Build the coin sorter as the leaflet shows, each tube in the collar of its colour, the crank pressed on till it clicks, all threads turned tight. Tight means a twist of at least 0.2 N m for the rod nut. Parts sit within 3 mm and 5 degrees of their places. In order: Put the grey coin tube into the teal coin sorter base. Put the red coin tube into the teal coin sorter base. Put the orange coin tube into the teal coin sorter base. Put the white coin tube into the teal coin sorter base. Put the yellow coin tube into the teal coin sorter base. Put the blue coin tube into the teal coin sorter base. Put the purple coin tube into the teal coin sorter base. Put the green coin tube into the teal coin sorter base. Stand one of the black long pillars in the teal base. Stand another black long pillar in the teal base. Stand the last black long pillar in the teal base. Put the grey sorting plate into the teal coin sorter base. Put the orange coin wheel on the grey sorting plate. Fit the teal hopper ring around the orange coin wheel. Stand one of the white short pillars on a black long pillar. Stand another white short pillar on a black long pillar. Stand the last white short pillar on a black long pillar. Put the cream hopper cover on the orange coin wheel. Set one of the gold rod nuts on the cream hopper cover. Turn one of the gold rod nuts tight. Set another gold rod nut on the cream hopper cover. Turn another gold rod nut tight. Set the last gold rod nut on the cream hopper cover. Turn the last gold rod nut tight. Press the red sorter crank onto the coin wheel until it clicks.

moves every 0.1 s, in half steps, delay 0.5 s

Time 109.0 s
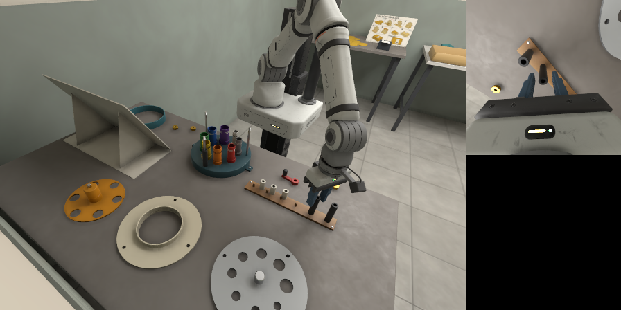C539 R569628356500600500408500460032e558513430

hold
hold
hold
R500486500
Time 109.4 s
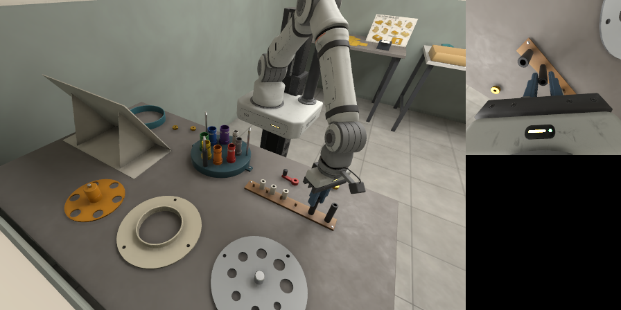C539 R568629356500600500408500460018e558513429

R498470503500502500500
R492454514500510500500
R479448527500522500500
R462448547500538500500
R448452566500554500500
R441452577500560500500
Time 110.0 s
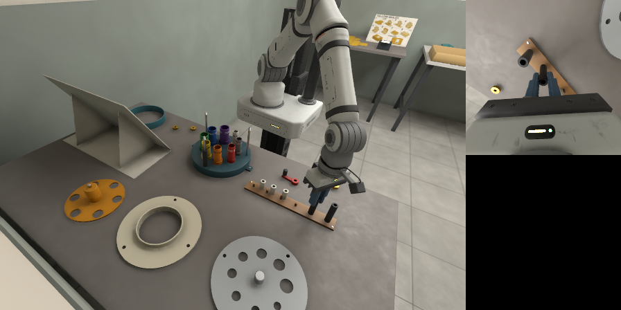C539 R569628356500600500408500460017e557513430

R441452577500562500500
R442452575502562501500
R441450574502562501500
R441448574500562500500
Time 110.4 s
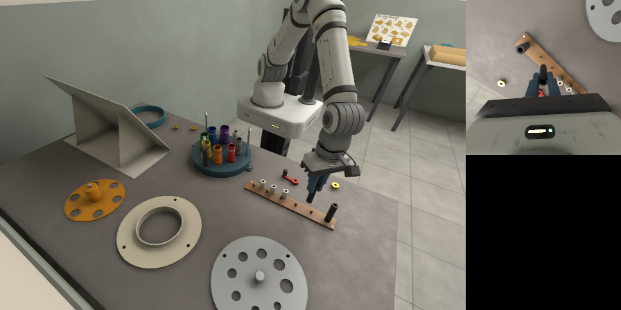C539 R564618361500600500403500475017e555505437

R442448575500562500500
R442448575502560501500
R442450575502560501500
R440452576502562501500
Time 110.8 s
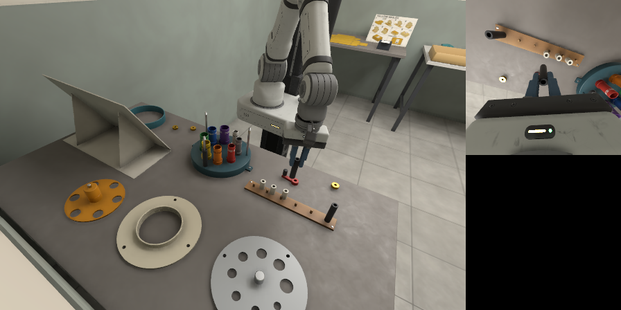C539 R553609375500600499401500514017e549494452

R440456576502564501500
R442464572500560500500
R448472566500556500500
R458486554502544501500
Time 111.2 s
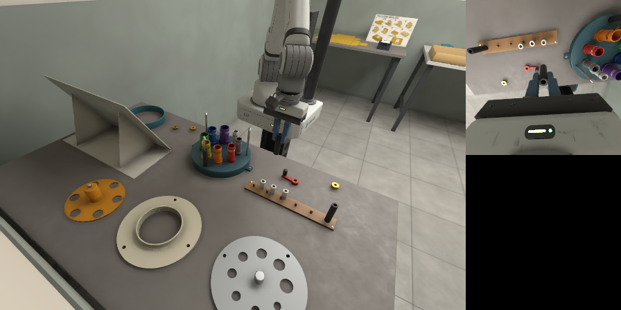C539 R539597392500600499420501560017e544485470

R470500538502532501500
R483512520502518501500
R493516507
R500514500
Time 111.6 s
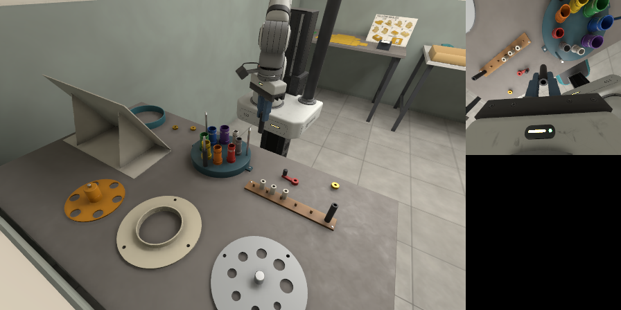C539 R527588408500600499454501589017e543481487

hold
R500500500
hold
hold
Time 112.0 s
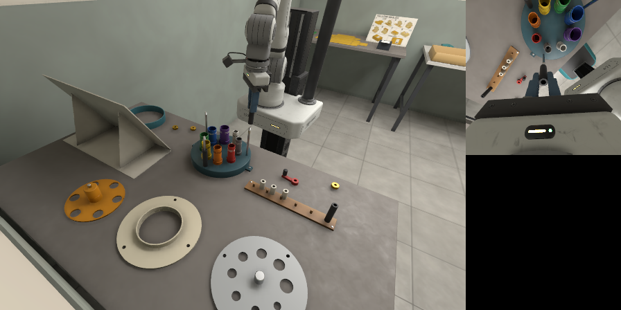C539 R520587417500600499478501597017e543480493

hold
hold
R500502500
R500506500
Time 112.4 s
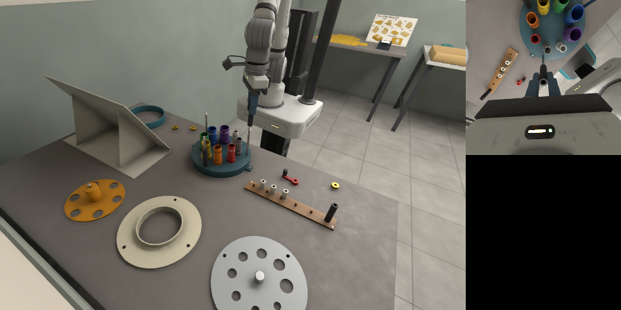C539 R520589417500600500478500598017e543480492

R498508499499500497500
R498508499
R500510500500500500500
R502510501
R500510500
R500508500
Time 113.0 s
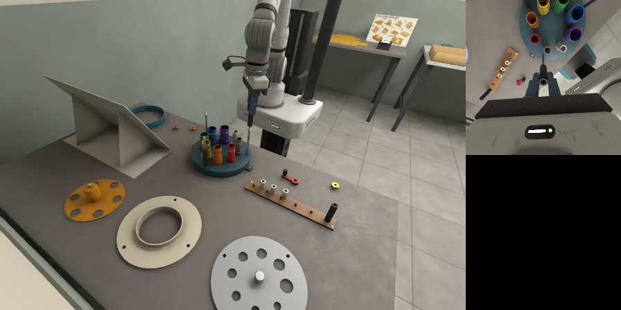C539 R520590417500600500478500598017e543480492

R500508500
R500508500
R500510500
R500510500
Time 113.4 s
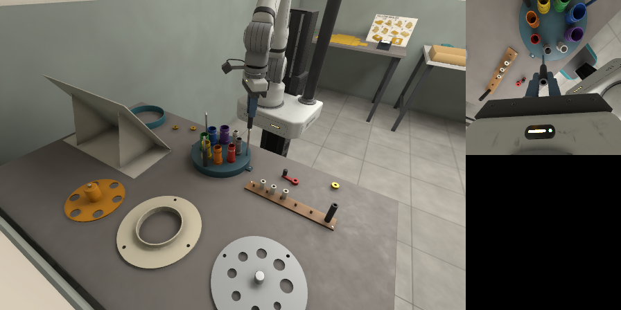C539 R520592417500600500478501598017e543480491

hold
R500502500
hold
hold
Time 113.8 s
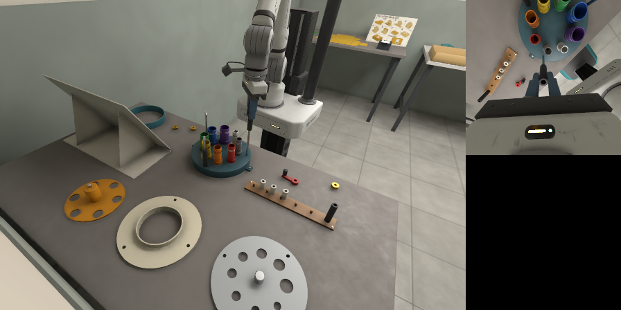C539 R520594416500600500478501598017e542480489

R500514500
R500530500
R500548500
R500560500
R500566500
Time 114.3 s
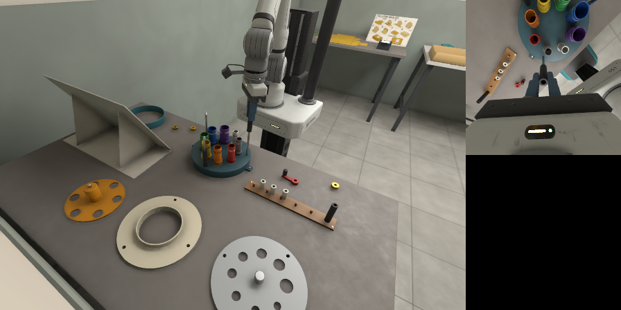C539 R520595416500600500478500598017e542481488

R500566500
R500560500
R500552500
R500542500
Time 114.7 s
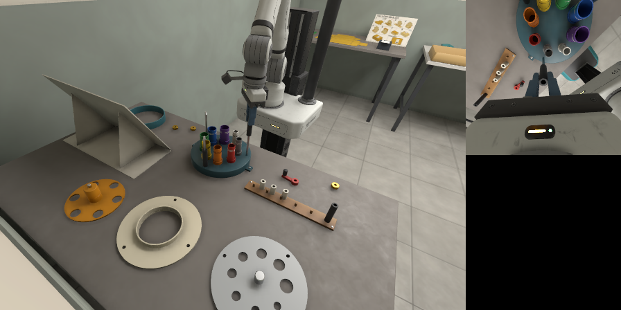C539 R520601416501600500478500598017e541481484

R502532501
R500522500
R500516500
hold
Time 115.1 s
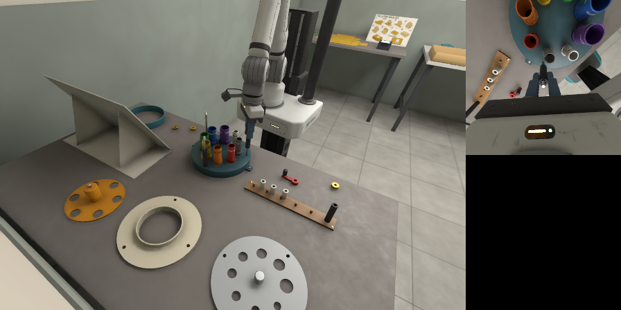C539 R520613417500600500478500598017e537484474

hold
hold
R500500500500500500510
R500500500500500500506
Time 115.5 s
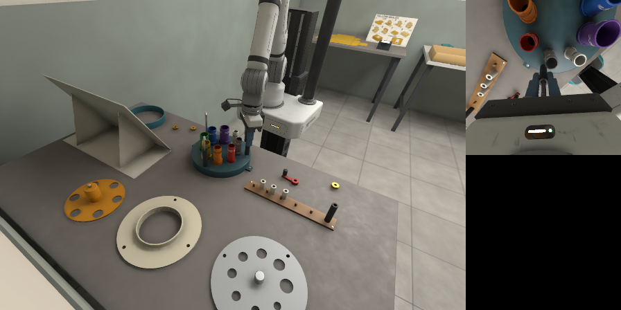C539 R520622416500600500478500598017e535487468

hold
hold
hold
hold
R500492500
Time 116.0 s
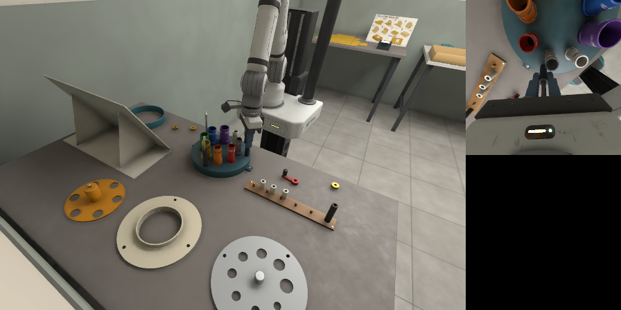C539 R520623416500600500478500598017e535487467

R500480500
R500460500
R500440500
R504424498500498500512
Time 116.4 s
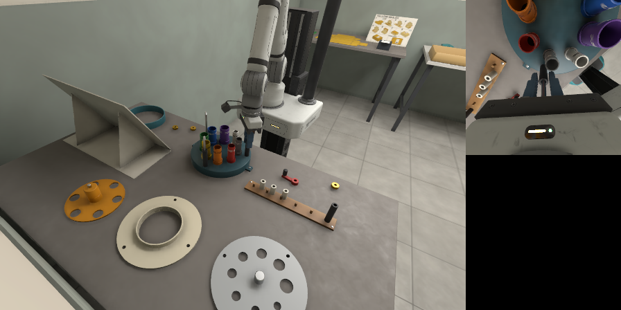C539 R520623416500600500478500598023e535487467

R507410493500494500500
R522414476500484500500
R540430454501468498500
R557456434501456498500
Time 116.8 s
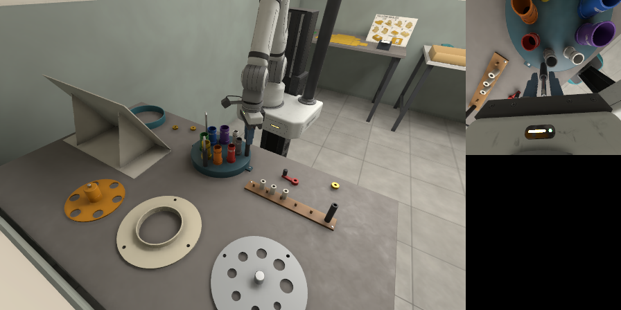C539 R520617416500600499478501598023e536486471

R566482423500450500500
R569506422500450500500
R567522424500450500500
R566532423500450500500
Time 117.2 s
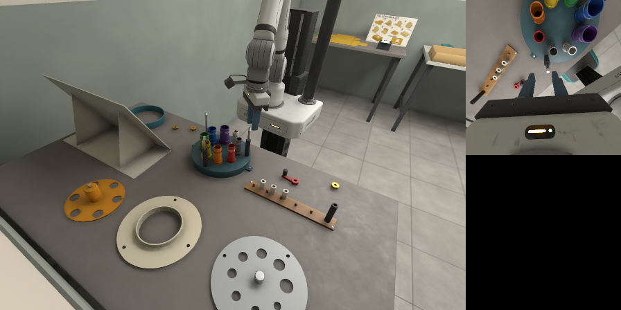C539 R523600413500600499470501595035e541482483

R565536425500450500500
R565538425500450500500
R565538425498450499500
R565538425498450499500
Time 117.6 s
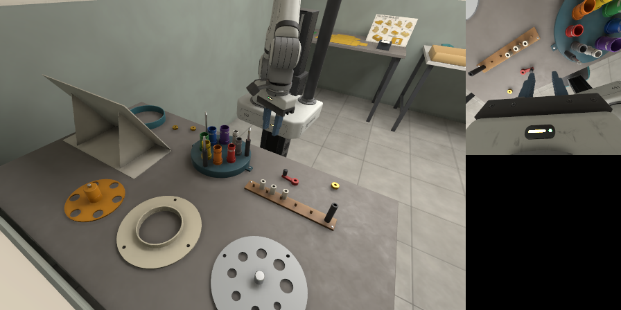C539 R537597398500600500439500579035e543483475

R565538425498450499500
R565536425500450500500
R565534425500450500500
R564530426498452499500
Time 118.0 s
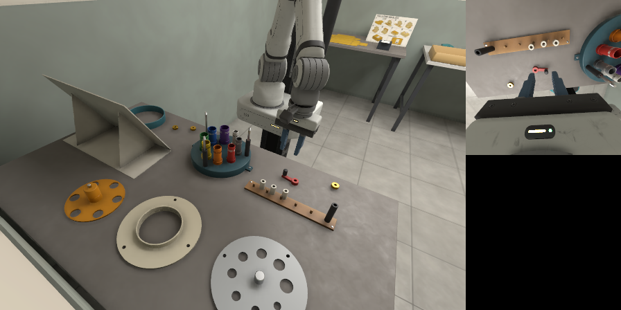C539 R551604382499600501414499552035e548490459

R559528430499456497500
R551522440499462497500
R542518451498468499500
R529516468498478499500
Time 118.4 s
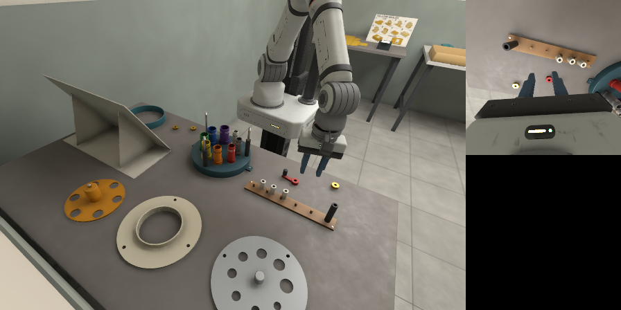C539 R565612366499600501402499518035e554499445

R514516485500488500500
R503514495
R500508500
hold
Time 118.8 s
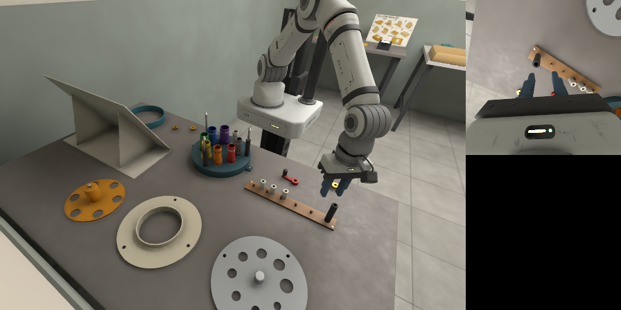C539 R576617353500600501401500487035e560510433

hold
hold
hold
hold
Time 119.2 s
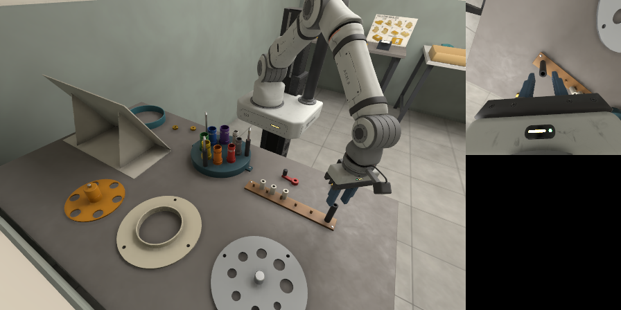C539 R579620350500600501402500479035e562515429

hold
R500502500
R500506500
R500510500
R500512500
R500512500
R500510500
R500510500
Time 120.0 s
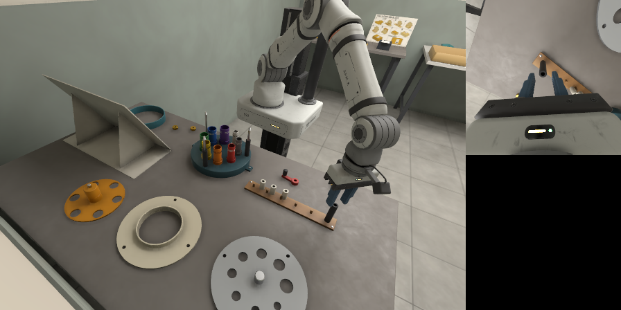C539 R579621350500600500402500479035e562515429

R502510501
R502512501
R500512500
R500510500
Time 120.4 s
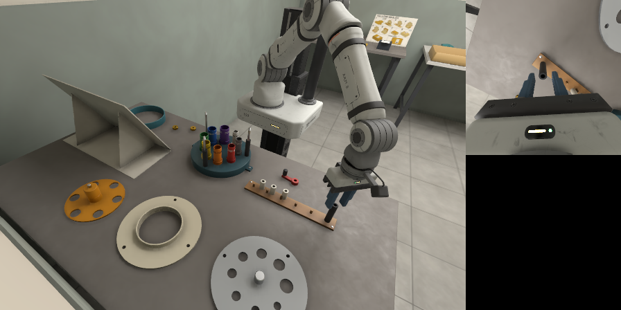C539 R579623350500600500402500479035e562516428

R500510500
R500510500498500499491
R500510500
R499508502
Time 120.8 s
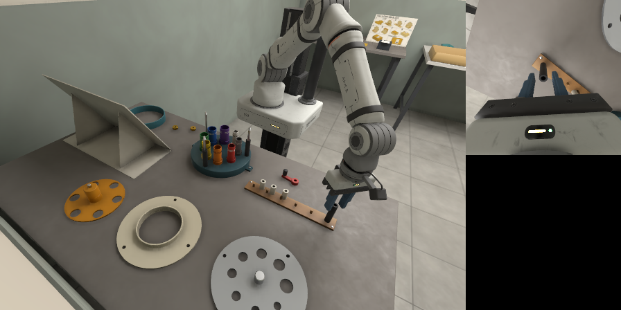C539 R579626350500600500402500479035e563517427

hold
hold
R500498500500500500474
hold
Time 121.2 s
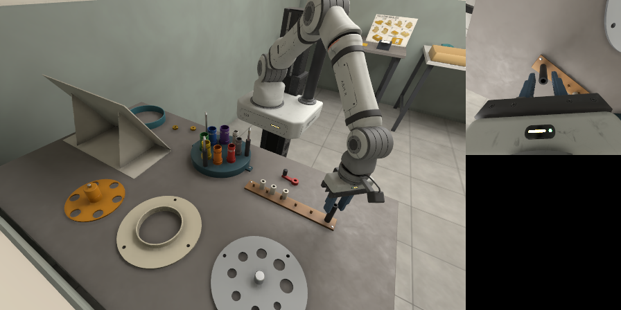C539 R579628350500600500402500479033e563518426

hold
hold
hold
hold
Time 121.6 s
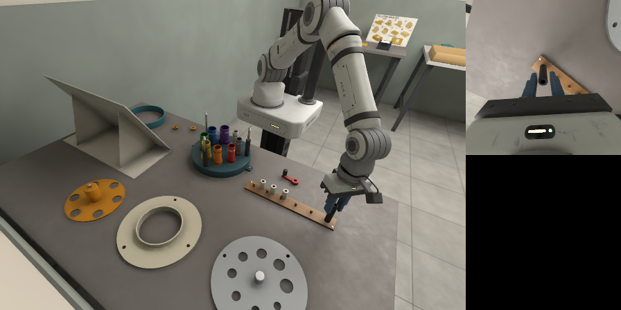C539 R579629350500600500402500479021e563518426

R500484500
R497468501
R482454510
R462452524499498502500
R436456540500494500500
R418464553502492501500
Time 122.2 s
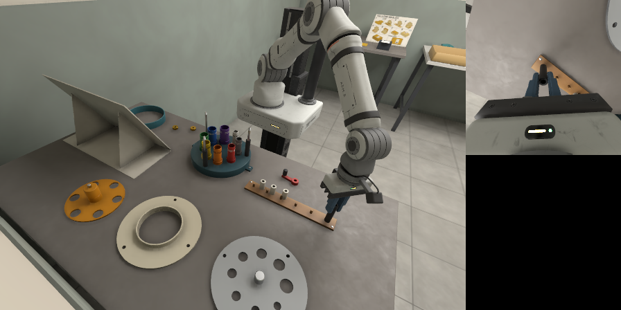C539 R579629350500600500402500479017e563518426

R409470561502492501500
R408472563502492501500
R409472564500490500500
R411472565500492500500
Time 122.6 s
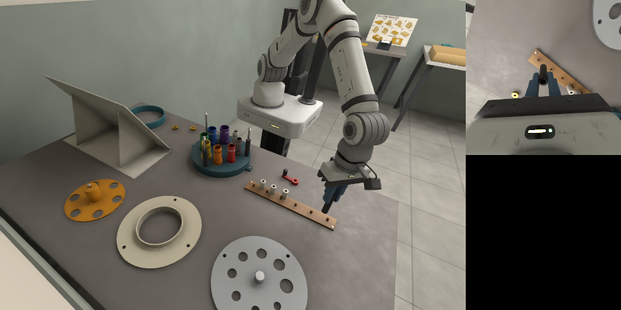C539 R574619353500600499402500478017e560513430

R414470567502492501500
R416468568502492501500
R416466568502492501500
R417466571502492501500
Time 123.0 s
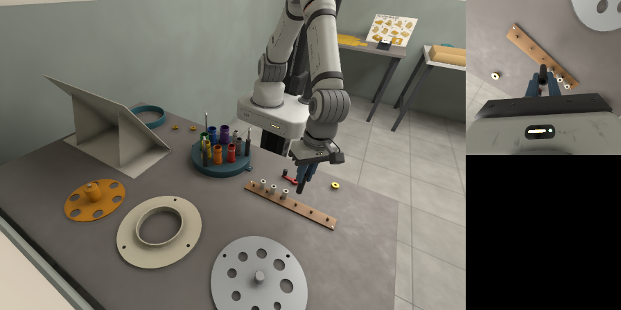C539 R555613365500600500404500472017e551502441

R419466572502490501500
R420464573500490500500
R421464576500492500500
R423466577502492501500
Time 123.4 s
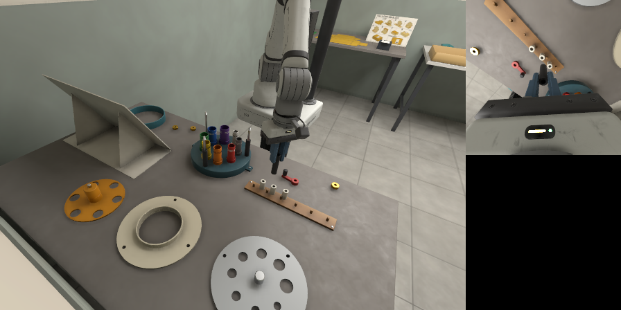C539 R537607379500600499406500466017e543493453

R424468578501492503500
R426468579501492503500
R427468582502492501500
R428468583502492501500
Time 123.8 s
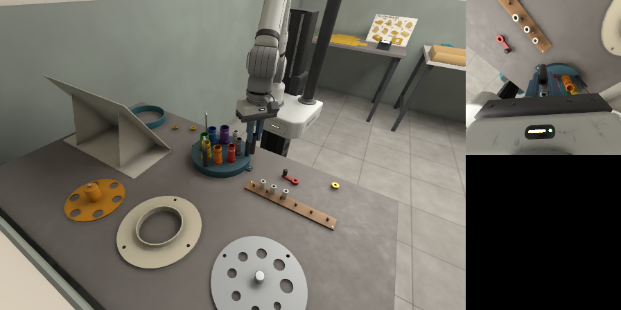C539 R519599394500600499408500460017e538487467

R430472584502492501500
R430474584500490500500
R433480583502492501500
R438486579502492501500
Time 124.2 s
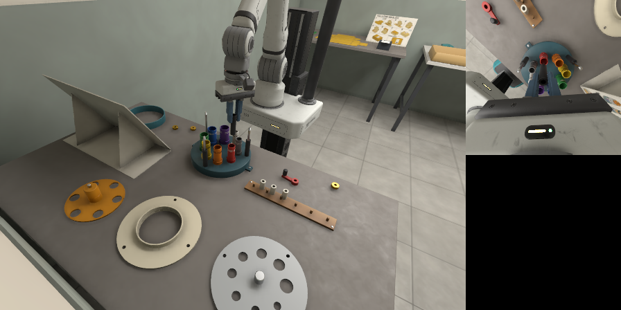C539 R503593411500600499411499455017e536483480

R450494566502494501500
R465504549502496501500
R480514525
R492520509
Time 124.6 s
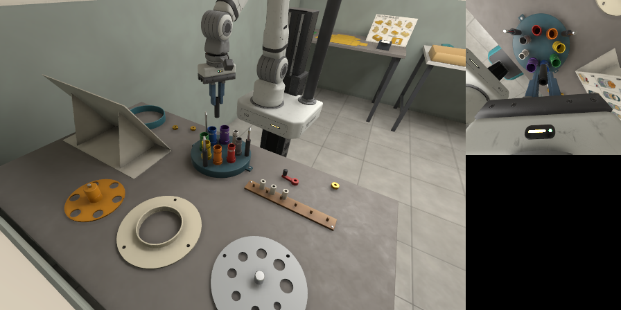C539 R489587428500600498414499449017e537480491

R497514501
hold
hold
hold
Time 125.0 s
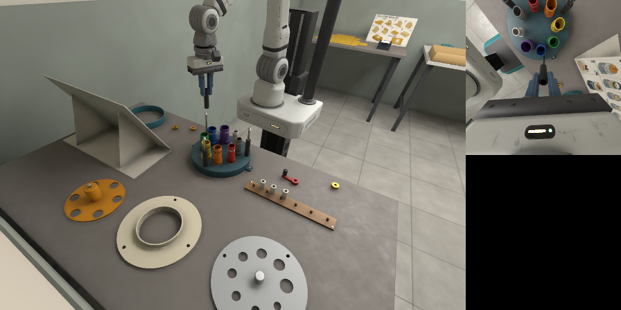C539 R479587441500600499416499446017e538480496

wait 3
R500504500
R500508500498498499500
R500510500
R500510500
R500510500
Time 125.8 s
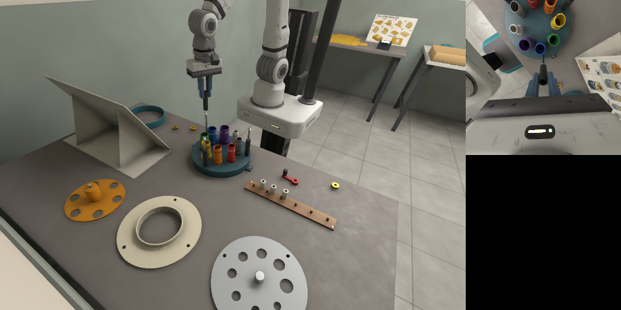C539 R479589441499600500416499446017e537480495

R500508500
R500508500
R500508500
R500508500
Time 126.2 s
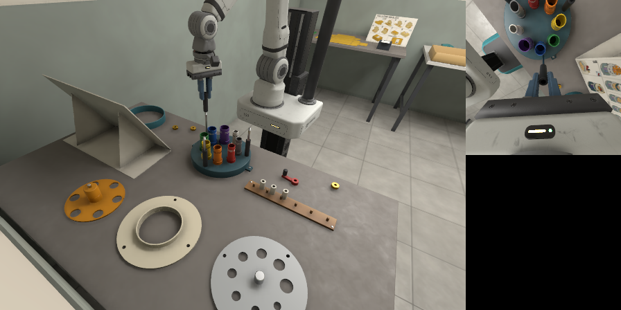C539 R479590441500600499416499445017e536480495

R500508500
R502510501
R500510500
R500508500
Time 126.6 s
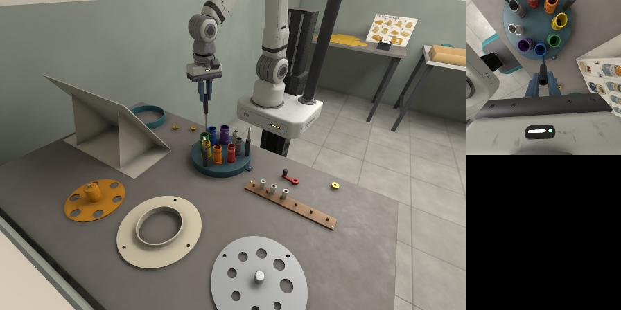C539 R479593441500600499416499445017e535480494

R500504500501500498500
hold
hold
R500512500
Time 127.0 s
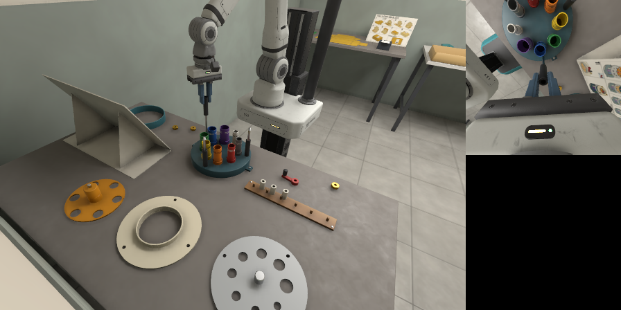C539 R479595441500600499416499445017e535481493

R500528500
R500548500
R501560498
R501566498
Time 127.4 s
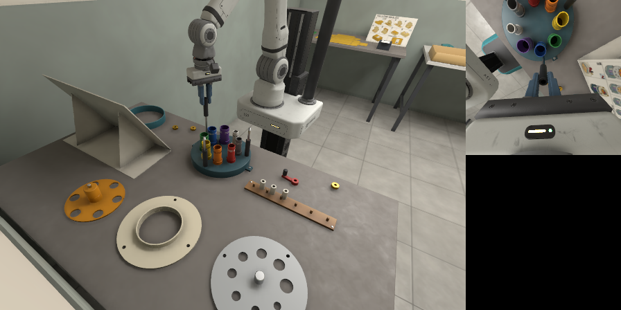C539 R479595441500600499416500445017e534481492

R500564500
R502558501
R502552501
R500542500
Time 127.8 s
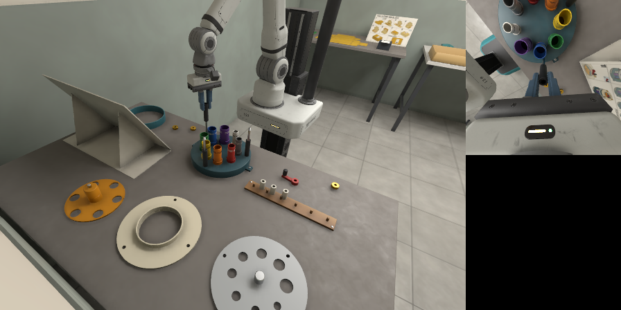C539 R479603441500600499416500445017e531482490

R501532498
R500524500
R502516501
hold
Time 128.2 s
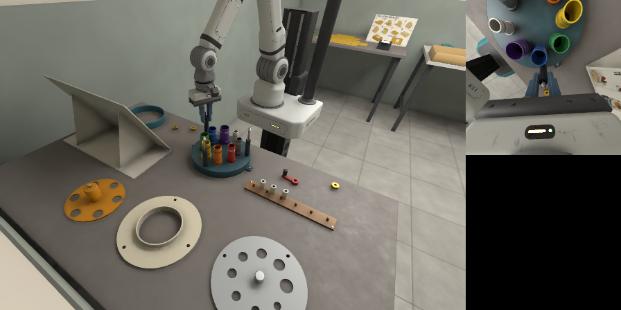C539 R479616441500600500416500445017e523484483

hold
hold
R501500498500500500510
R501500498500500500506
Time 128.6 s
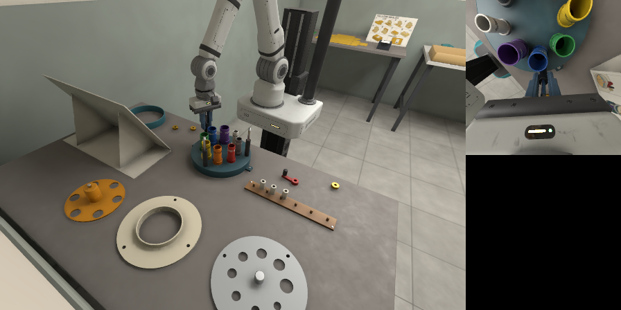C539 R479622441500600499416500445017e518487478

hold
hold
R499492502
R499478502
R500458500
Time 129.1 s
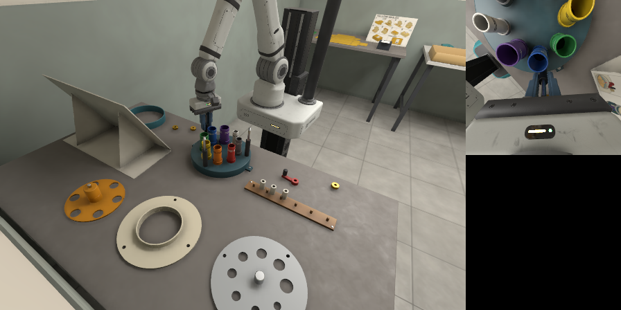C539 R479623441500600499416500445020e518487478

R500440500
R504422493500502500519
R509410482500506500500
R520416463500514500500
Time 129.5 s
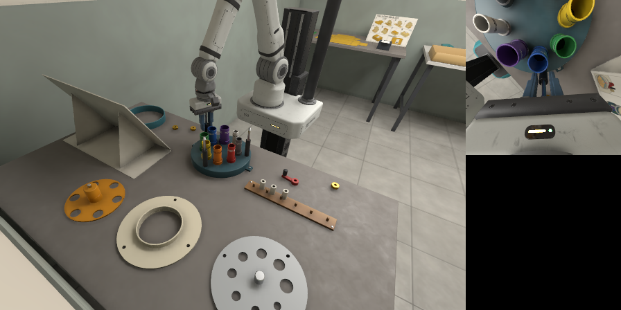C539 R479623441500600499416500445023e518487478

R533436438500524500500
R543464418500530500500
R545488408500534500500
R544506405501536498500
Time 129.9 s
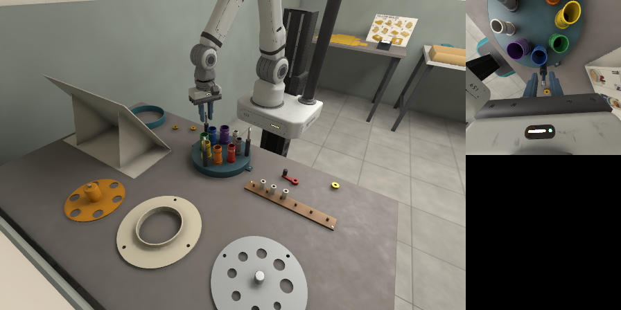C539 R479611441500600499416500446023e526483485

R542522404501534498500
R539530405500534500500
R538534404498534499500
R535536404498534499500
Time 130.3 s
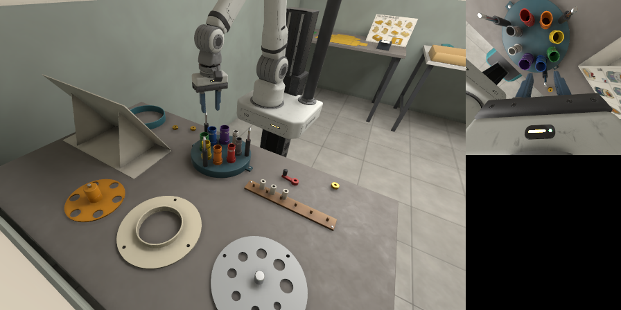C539 R485597429499600499409499459042e533482487

R533538403498534499500
R532538402498534499500
R529538403498534499500
R527540402500534500500
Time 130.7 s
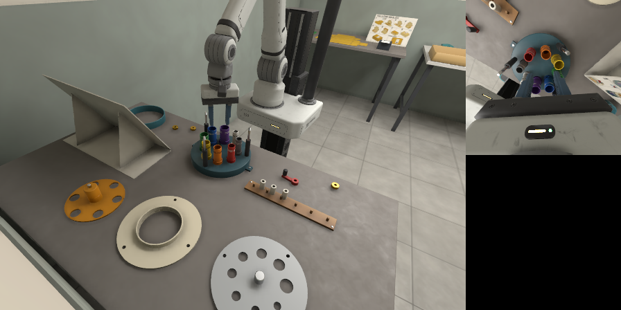C539 R494599412500600500402500480042e531485475

R525540401500534500500
R524538402497534501500
R521536400497534501500
R519534399498534499500
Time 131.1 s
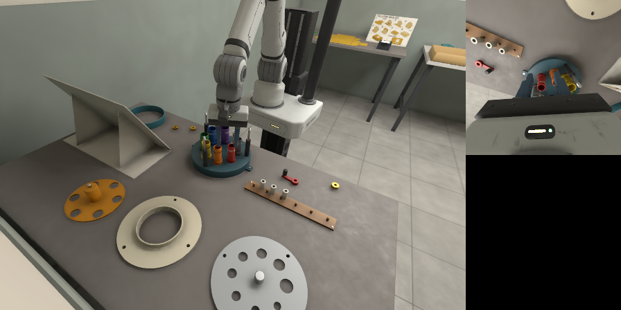C539 R501606392500600500400500505042e529492459

R518534398500534500500
R515532399500534500500
R513530398497534501500
R512528400497534501500
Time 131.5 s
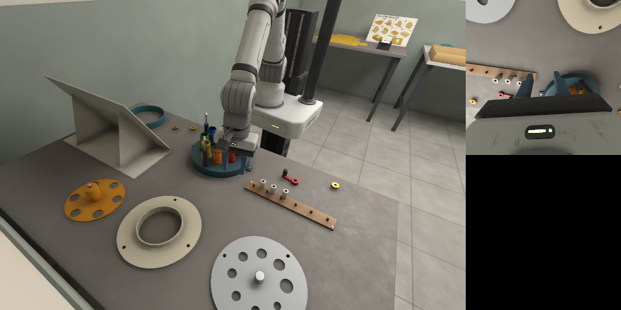C539 R508615369500600500405500532042e529503442

R508524406497532501500
R506520417498526499500
R504516432498522499500
R503516453499516502500
